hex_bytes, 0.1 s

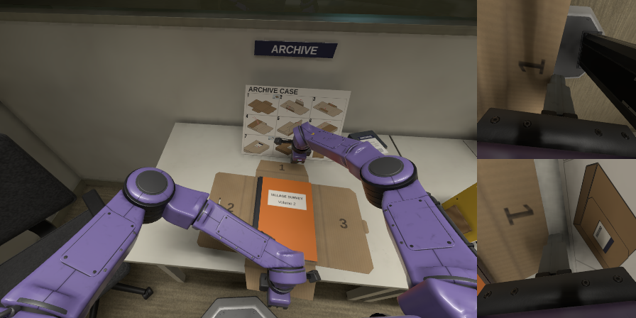R 247 702 573, 6 97 23, 10 -24 97, 0. L 96 705 72, -5 98 -17, -10 -17 -98, 0. Base. Head -2 50. Camera 717, 0 77 64, 100 0 0

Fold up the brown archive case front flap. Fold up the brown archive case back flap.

7FD80B7F58078587F6FF77FB7FE7F88008717FEFF9800800800800800
